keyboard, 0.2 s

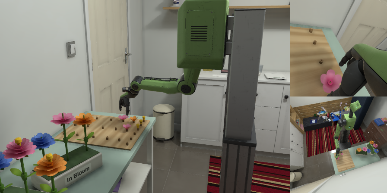R -134 561 1482, -12 99 -7, -51 0 86, 51, tips 15 2 125, 15 92 126, 6 43 74, -10 40 66. Base. Camera 643, 0 30 95, 100 1 0

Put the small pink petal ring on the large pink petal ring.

> a4 f9 i1 q2 l1
